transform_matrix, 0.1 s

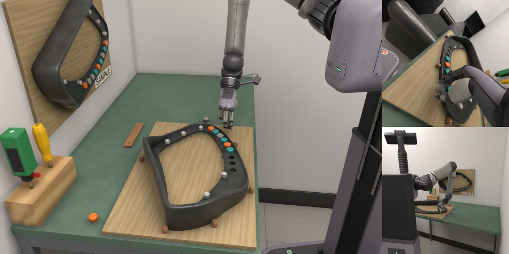R 328 -211 51, 0 -1 -100, 40 91 -1, 15, tips 13 25 105, 20 52 106, 5 52 105, -8 35 49. Base. Camera 571 729 583, -11 -87 -49, -99 13 -1
matrix: -0.915 0.404 -0.001 0.328 0.404 0.915 -0.007 -0.211 -0.002 -0.006 -1.000 0.051; gripper: 0.015; thumb: 0.013 0.025 0.105; index: 0.020 0.052 0.106; middle: 0.005 0.052 0.105; ring: -0.008 0.035 0.049
base: 0.000 0.000 0.000

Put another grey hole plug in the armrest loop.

matrix: -0.888 0.459 0.000 0.336 0.459 0.888 0.003 -0.164 0.001 0.003 -1.000 0.061; gripper: 0.000; thumb: 0.014 0.034 0.103; index: 0.019 0.047 0.105; middle: 0.005 0.049 0.104; ring: -0.008 0.036 0.048
